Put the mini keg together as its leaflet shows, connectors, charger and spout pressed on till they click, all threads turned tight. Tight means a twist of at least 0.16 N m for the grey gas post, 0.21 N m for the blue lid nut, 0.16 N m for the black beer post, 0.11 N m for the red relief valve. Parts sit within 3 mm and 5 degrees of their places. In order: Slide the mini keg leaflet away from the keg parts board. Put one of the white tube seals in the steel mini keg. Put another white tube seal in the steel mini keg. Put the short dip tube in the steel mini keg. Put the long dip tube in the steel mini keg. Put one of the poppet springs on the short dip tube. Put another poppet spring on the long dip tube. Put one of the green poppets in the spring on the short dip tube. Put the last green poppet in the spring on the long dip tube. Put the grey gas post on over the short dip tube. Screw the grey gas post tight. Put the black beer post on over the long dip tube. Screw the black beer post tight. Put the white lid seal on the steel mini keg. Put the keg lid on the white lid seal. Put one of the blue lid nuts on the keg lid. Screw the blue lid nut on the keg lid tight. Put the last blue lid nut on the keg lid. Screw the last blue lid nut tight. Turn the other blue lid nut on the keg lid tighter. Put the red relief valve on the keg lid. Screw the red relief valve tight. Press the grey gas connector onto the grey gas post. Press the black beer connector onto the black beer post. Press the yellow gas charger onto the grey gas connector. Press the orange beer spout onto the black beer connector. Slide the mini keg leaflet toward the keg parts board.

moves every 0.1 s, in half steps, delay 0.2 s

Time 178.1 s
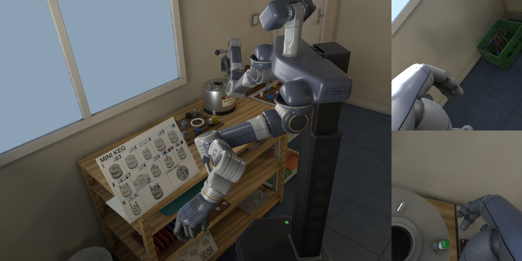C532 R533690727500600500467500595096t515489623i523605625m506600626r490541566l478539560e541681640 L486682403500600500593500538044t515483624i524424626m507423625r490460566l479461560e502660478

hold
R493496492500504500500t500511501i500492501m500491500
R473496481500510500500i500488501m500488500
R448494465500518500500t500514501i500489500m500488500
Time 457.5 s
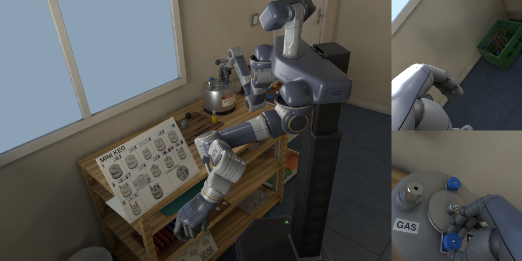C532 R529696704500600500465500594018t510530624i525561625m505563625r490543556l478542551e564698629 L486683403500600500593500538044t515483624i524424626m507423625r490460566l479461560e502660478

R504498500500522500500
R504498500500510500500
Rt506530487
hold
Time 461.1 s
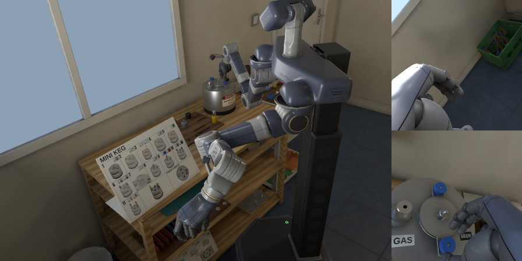C532 R524686701500600500477499597033t516522624i524571625m507571626r490541565l479539559e558693634 L486682403500600500593500538044t515483624i524424626m507423625r490460566l479460560e502660478

R413504440498480499500
R413504440500478500500e474500490
R415504441500478500500e476500491
R417506442499478502500e471500491
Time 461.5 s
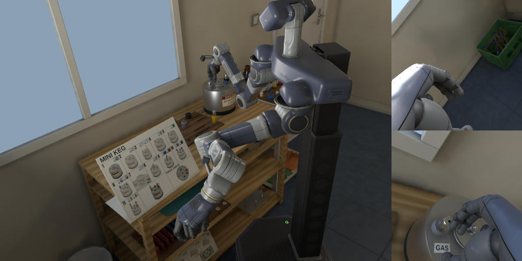C532 R503685686500600500461500592033t516522624i524571625m507571626r490540566l479539559e552694632 L486683403500600500593500538044t515483624i524424626m507423625r490460566l479460560e502660478

R415506441499478502500e467498491
R413504440500480500500e465494490
R413504440500480500500e465492490
R415506441499478502500
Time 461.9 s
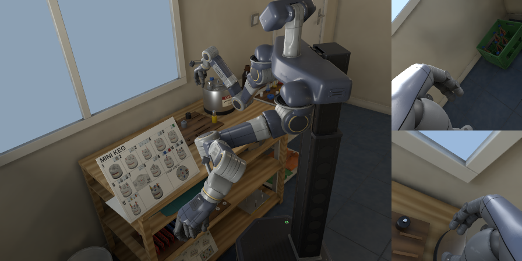C532 R487687675500600500448500585033t516522624i524571625m507571626r490540566l479539559e545693630 L486683403500600500593500538044t515483624i524424626m507423625r490460566l479461560e502660478

R417504442499478502500
R415504441500480500500
R415504441500480500500
R415504441499478502500
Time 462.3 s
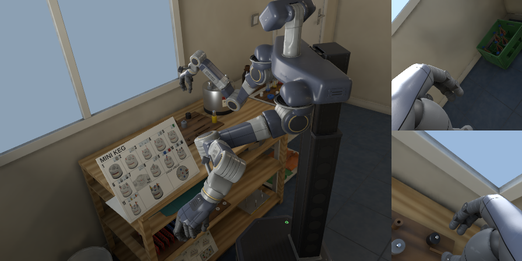C532 R465688660501600500434501575033t516522624i524571625m507571626r490540566l479539559e537691628 L486683403500600500593500538044t515483624i524424626m507423625r490460566l479460560e502660478

R415504441501478503500
R414508443501478503500
R416514444499480502500e461478489
R420524444499480502500e465480486
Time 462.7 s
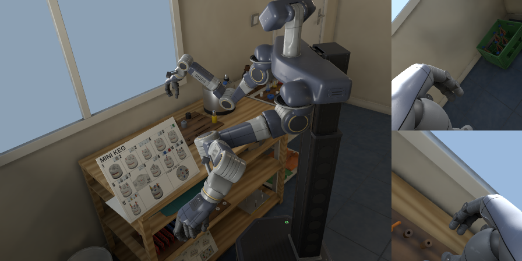C532 R448689649500600500423500564033t516522624i524571625m507571626r490540566l479539559e527686625 L486683403500600500593500538044t515483624i524424626m507423625r490460566l479461560e502660478

R425540448501480503500e470488480
R433560454501484503500e480498477
R447576462499488502500
R463590474499490502500
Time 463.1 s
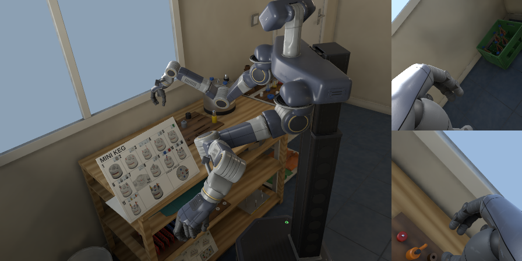C532 R430697637500600500415500552033t516522624i524571625m507571626r490540566l479539559e521684621 L486683403500600500593500538044t515483624i524424626m507423625r490460566l479461560e502660478

R478598486
R491600491502496501500
R499594497
R502578501
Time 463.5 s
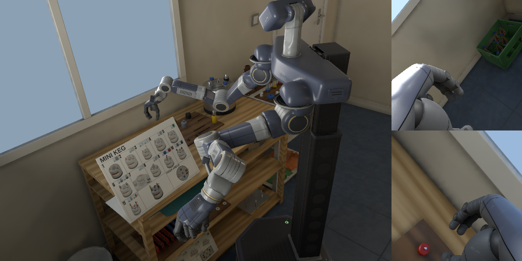C532 R422719632501600500411501546033t516522624i524571625m507571626r490540566l479539559e522688616 L486683403500600500593500538044t515483624i524424626m507423625r490460566l479461560e502660478

R504554502
R504532500
R504516500
R502506501
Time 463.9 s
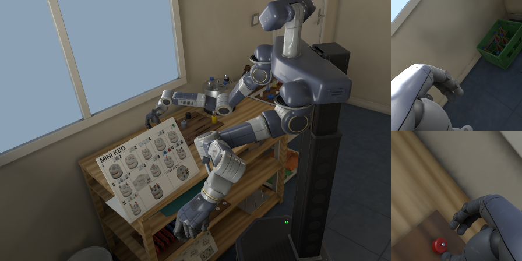C532 R422732632500600500411500546033t516522624i524571625m507571626r490540566l479539559e524691614 L486683403500600500593500538044t515483624i524424626m507423625r490460566l479461560e502660478

R502502501
hold
hold
hold
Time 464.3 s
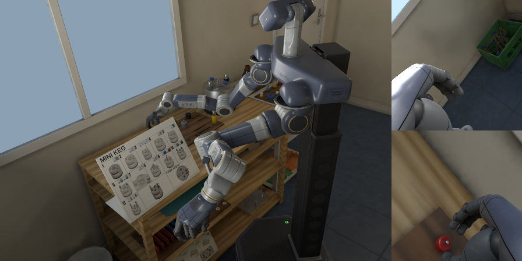C532 R422734632500600500411500546033t516522624i524571625m507571626r490540566l479539559e524691614 L486683403500600500593500538044t515483624i524424626m507423625r490460566l479460560e502660478

R500514500
R498528499497502501500
R500528500
R502522501
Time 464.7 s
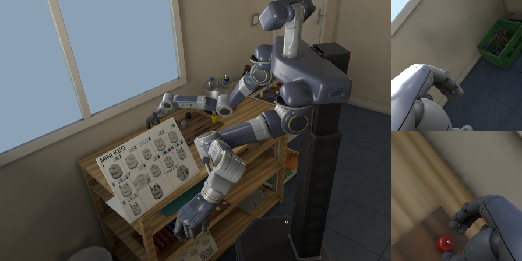C532 R422738632500600499412500547033t516522624i524571625m507571626r490540566l479539559e524691613 L486683403500600500593500538044t515483624i524424626m507423625r490460566l479460560e502660478

R503514499
R503508499
hold
hold
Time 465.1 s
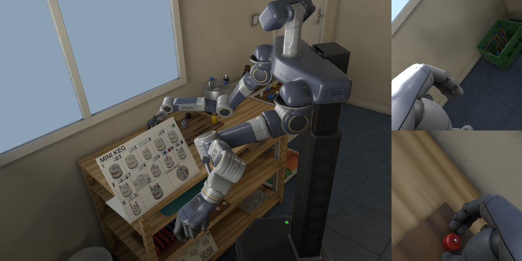C532 R422741632500600499412500547033t516522624i524571625m507571626r490540566l479539559e524691613 L486683403500600500593500538044t515483624i524424626m507423625r490460566l479460560e502660478

hold
Rt499505500i500496500m500494500
hold
Rt500505500i500496500m500494499
Rt500504500i500496500m500494499
Rt500504500i500496500m500495500
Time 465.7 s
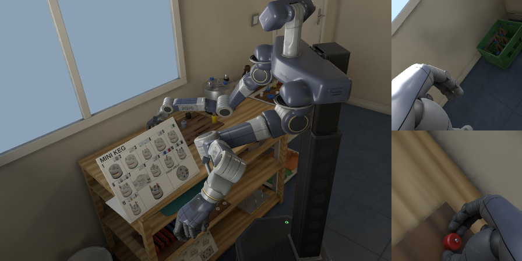C532 R422741632500600499412500547025t515527624i524567625m507565626r490540566l479539559e524691613 L486683403500600500593500538044t515483624i524424626m507423625r490460566l479460560e502660478

Rt500499500i500496500m499500500
Ri500496501
Ri500496500m500501499
Ri500494500
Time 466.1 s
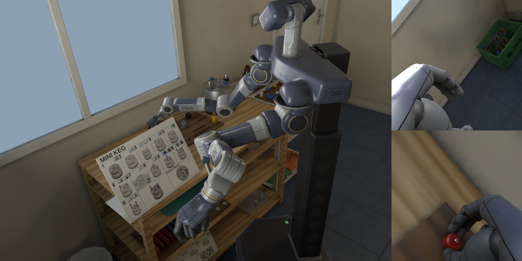C532 R422741632500600499412500547022t515527625i524562626m506564625r490540566l479539559e524691613 L486683403500600500593500538044t515483624i524424626m507423625r490460566l479460560e502660478

Rt500505499i499498499m500498500
Rt501511498i499497499m500496499r500501498l500500498
Rt501512497i499497498r500500497
Ri499495498m500496498r500500497l501500497
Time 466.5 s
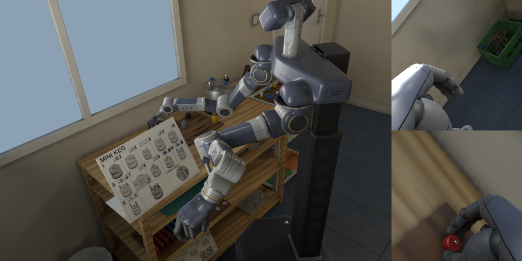C532 R422741632500600499412500547019t515527624i524561626m506563625r490540565l479539559e524691613 L486683403500600500593500538044t515483624i524424626m507423625r490460566l479461560e502660478

Rt501511497i499494498m500495498r500500497
Rr500500497l501501497
Rr500500497
Rr500500497l500500498
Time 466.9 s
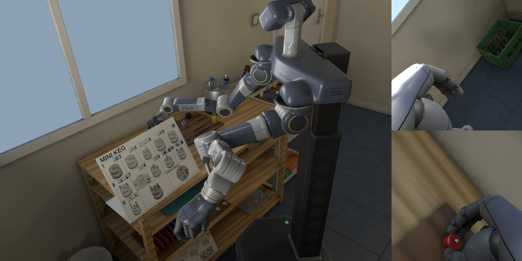C532 R422741632500600499412500547018t515529624i524561625m506563625r490540562l479539556e524691613 L486683403500600500593500538044t515483624i524424626m507423625r490460566l479460560e502660478

R502486501r500501497l500500498
R504466502
R508440506502498501500
R517416510500496500500r499501498l500501498e503490521
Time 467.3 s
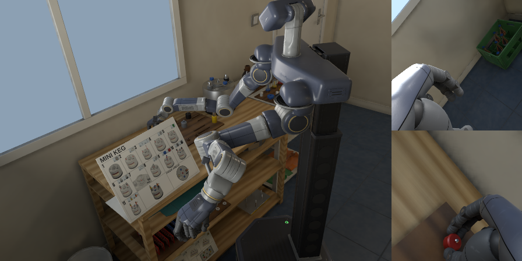C532 R422738632500600499412500547018t515529624i524561625m507563625r490541558l479540553e524691613 L486683403500600500593500538044t515483624i524424626m507423625r490460566l479460560e502660478

R528404521500494500500e508490530
R541406534500490500500t502512497i499493498r500501499
R554418545498486499500t502514497i499492498m499494498r500502499l500501499
R566430552498484499500t502515496i498492497m499493497
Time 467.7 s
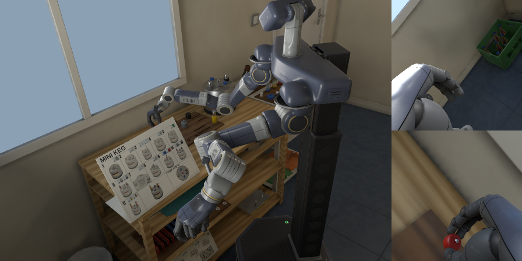C532 R426721635499600500410499544018t515529624i524561625m507563625r490541556l478541551e527690619 L486683403500600500593500537044t515483624i524424626m507423625r490460566l479461560e502660478

R574444558501482498500
R578458564501480498500
R581464568498480499500m500494498
R582466566498480499500
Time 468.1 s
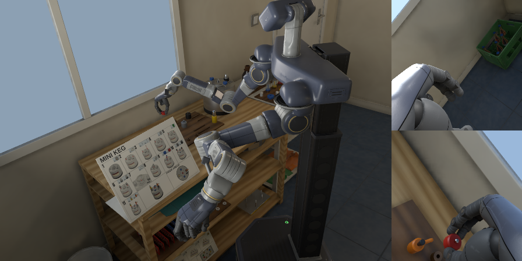C532 R440707647499600500405499532017t515529624i524561625m506562624r490543556l478542550e534691625 L486683403500600500593500538044t515483624i524424626m507423625r490460566l479460560e502660478

R583468564500480500500
R582468566500480500500
R582466566498480499500e533482537
R580466565498482499500t500512497i499493498m500495498e532476541
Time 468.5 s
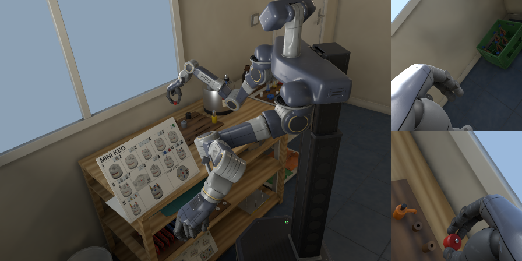C532 R458700662499600500401499517017t515529624i523561625m506562625r490543556l478542550e542691631 L486683403500600500593500538044t515483624i524424626m507423625r490460566l479460560e502660478

R581468564501482498500t500510497i499494498m500496498
R581466564500480500500
R582466566500480500500
R582468566500480500500m500496499
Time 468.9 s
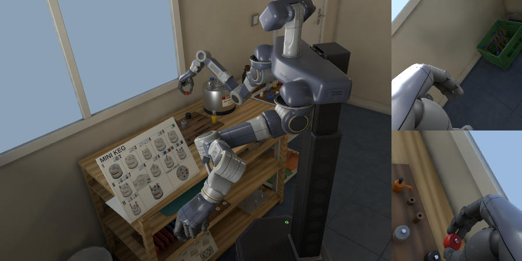C532 R477692678500600499400500501018t515529624i524561625m506562624r490543556l478542550e549686640 L486683403500600500593500538044t515483624i524424626m507423625r490460566l479460560e502660478

R581466564500480500500
R581466564498480499500
R581466564501480498500
R581466564501482498500t501511497m500495498
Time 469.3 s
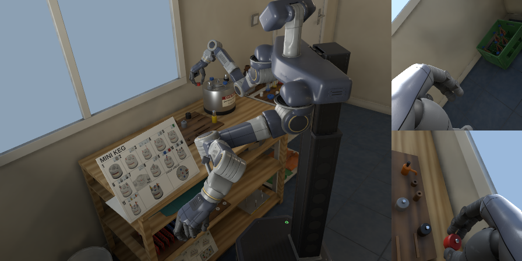C532 R495685693500600499401499485018t515529624i524561625m506563625r490543556l478542550e555676648 L486682403500600500593500538044t515483624i524424626m507423625r490460566l479461560e502660478

R581468564500482500500t501513497i499493498m500494498
R583472564500480500500t501511497i499494498m500495498
R572496555500482500500t501513497i499493498
R551530537500488500500t501514496i499492498m500494497
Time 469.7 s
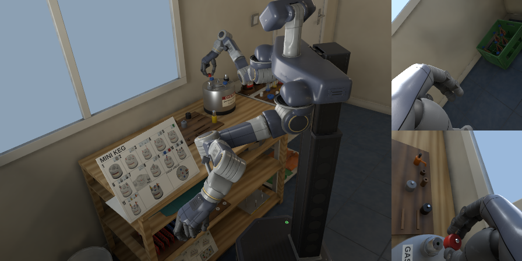C532 R510680706500600499404499473018t515529624i524561625m506562625r490543556l478542550e560661656 L486682403500600500593500538044t515483624i524424626m507423625r490460566l479460560e502660478

R530546520503494499500t501513497i499493498m500494498
R514536508t500510497i499494498m500496498
R504522500
R502512496500500500500
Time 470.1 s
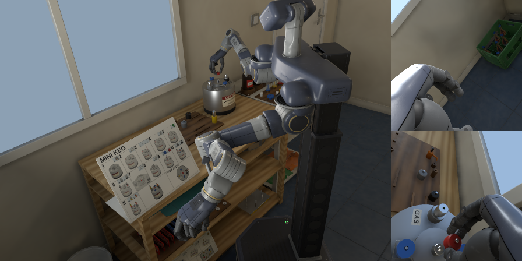C532 R519686714500600499406500465018t515529624i524560625m506562625r490543556l478542550e562657658 L486682403500600500593500538044t515483624i524424626m507423625r490460566l479460560e502660478

R502506496i499495499
Rt502511498
hold
hold
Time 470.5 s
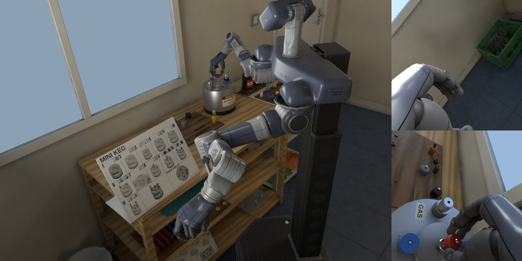C532 R519688714500600499406500465018t514529624i524561626m506563624r490543556l478542550e562658657 L486682403500600500593500538044t515483624i524424626m507423625r490460566l479460560e502660478

hold
R501500498496498498500
R501502498493498497500
R501504498494500495500
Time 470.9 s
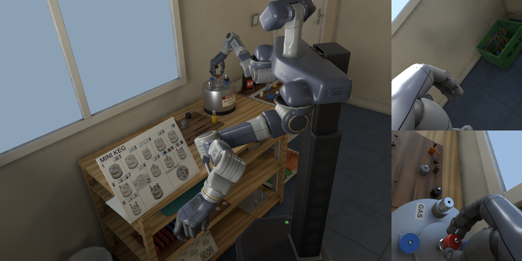C532 R519689714501600498406500465018t515529624i524561626m506563624r490543555l478542550e562657658 L486682403500600500593500538044t515483624i524424626m507423625r490460566l479460560e502660478

R501506498
R501508498498500499500
R501510498
R503508499
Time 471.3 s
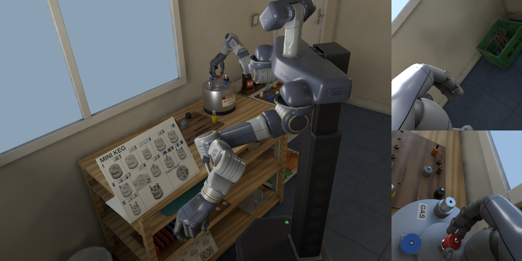C532 R519691714503600494407501464018t515529624i524561626m506563624r490543555l478542550e560654658 L486682403500600500593500538044t515483624i524424626m507423625r490460566l479461560e502660478

R503506497
hold
Rt500512497i498493498m500495499
Rt501514496i498492497m500494498
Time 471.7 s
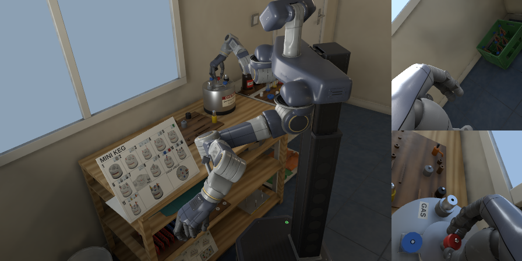C532 R519692714503600494407501464018t515529624i524561626m506562624r490543555l478542550e560654658 L486682403500600500593500538044t515483624i524424626m507423625r490460566l479460560e502660478

Rt501515495
R503502499502500501500
R503502499507506503500
R503504499511516505500
R503504499509542504500
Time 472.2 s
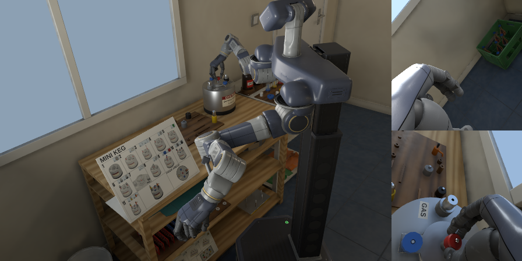C532 R519692714501600497405501467017t515529624i524561625m506562624r490543555l478542550e561657658 L486683403500600500593500538044t515483624i524424626m507423625r490460566l479460560e502660478

R504504500504568502500e532586464
R504504502500584500500
R502504501500598500500
R504504502500608500500
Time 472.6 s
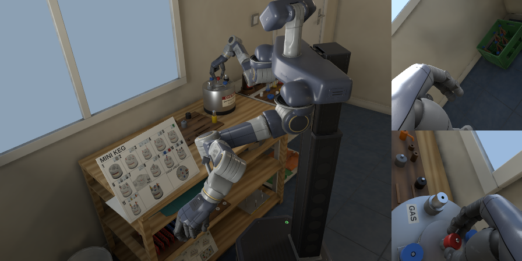C532 R519692714500600500400500509017t514530624i524561625m506562625r490543555l478542550e567674650 L486683403500600500593500538044t515483624i524424626m507423625r490460566l479460560e502660478

R504504500500612500500
R504504500500612500500
R504502500500612500500
R504502500500612500500
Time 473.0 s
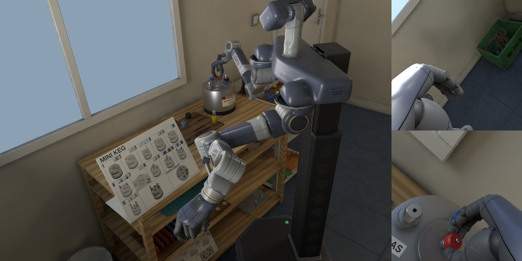C532 R519692714500600500447500585017t514530624i524561625m506563625r490543555l478542550e565687641 L486683403500600500593500538044t515483624i524424626m507423625r490460566l479461560e502660478

R504504500500612500500e459498499
R504502500500612500500
R505502498499614497500
R505502498499614497500
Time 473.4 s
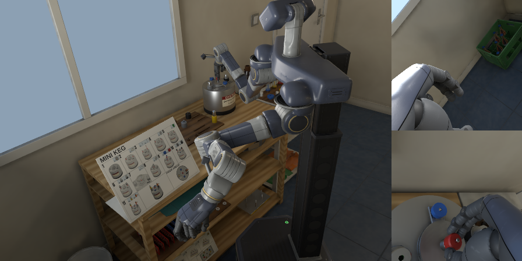C532 R519692714499600500517500599017t514530624i524561625m506563625r490543555l478542550e556687640 L486683403500600500593500537044t515483624i524424626m507423625r490460566l479461560e502660478

R505502498499612497500
R505502498498608499500e436428524
R505502498500598500500
R505500498500588500500t503514496e428418509
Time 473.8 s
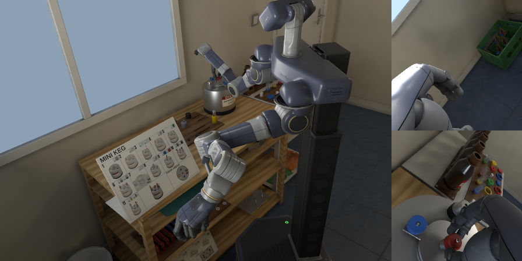C532 R519692714499600500584501554017t514530624i524561625m506562625r490543556l478542550e541675645 L486683403500600500593500537044t515483624i524424626m507423625r490460566l479461560e502660478

R504500495498560499500
R501502494499526497500e472466498
hold
hold
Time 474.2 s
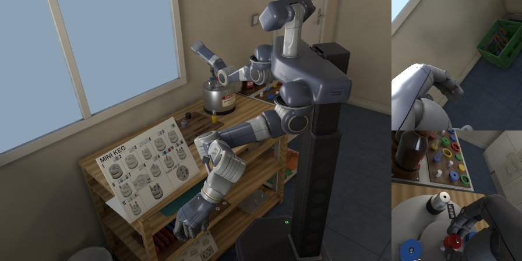C532 R519692714500600500599500512017t515529624i524561625m506562624r490543555l478542550e531662646 L486682403500600500593500537044t515483624i524424626m507423625r490460566l479461560e502660478

R502498496500500500500
hold
hold
hold
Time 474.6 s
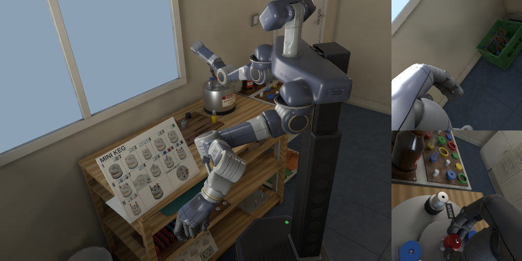C532 R519692714500600500599500511017t515529624i524561625m506562624r490543555l478542550e530662646 L486682403500600500593500538044t515483624i524424626m507423625r490460566l479460560e502660478

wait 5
R502500496500498500500t500510498i499495499m500496499
R502502496499494502500t500502500i500499500m500499500
R502502496499492502500t500499500i500501500m500501500
R502502496500486500500t500497500i500502500m500502500
R501502498500458500500t500497500i500503500m500504500
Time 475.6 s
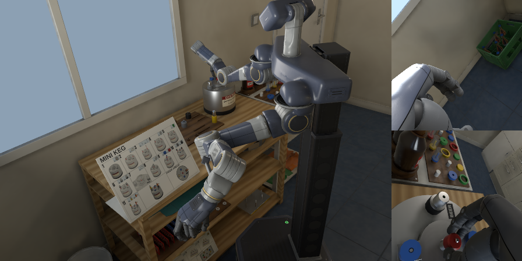C532 R519692714500600500599500516020t516528624i524563626m506563625r490543556l478542550e531663645 L486682403500600500593500538044t515483624i524424626m507423625r490460566l479461560e502660478

R503500499500428500500t500496500i500506500m500505500r500499501l500500501
R503498499500408500500t500498500i500506499m500505500r500498504l500499503
R503496497500398500500l501497504
R503498497500392500500i500502500r500499507l500499504
